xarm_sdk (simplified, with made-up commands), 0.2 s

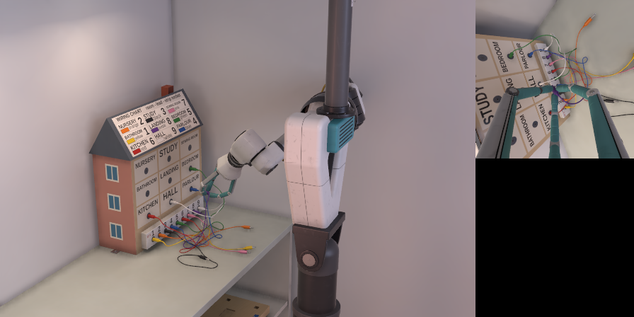R 499 -365 184, 63 -28 -72, -31 76 -57, 8, tips 0 -11 198, 9 5 199, -9 5 199. Base. Camera -472 1439 1011, 41 -85 -33, -90 -43 -1
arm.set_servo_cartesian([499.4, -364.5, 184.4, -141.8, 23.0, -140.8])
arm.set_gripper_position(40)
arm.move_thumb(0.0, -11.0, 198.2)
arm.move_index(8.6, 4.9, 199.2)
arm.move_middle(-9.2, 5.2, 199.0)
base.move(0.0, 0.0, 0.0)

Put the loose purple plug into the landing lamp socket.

arm.set_servo_cartesian([525.5, -377.0, 186.4, -132.8, 20.1, -117.9])
arm.set_gripper_position(0)
arm.move_thumb(0.0, -8.2, 197.3)
arm.move_index(-7.3, 0.6, 193.1)
arm.move_middle(4.6, 1.9, 194.0)
base.move(-0.2, 0.1, 0.0)
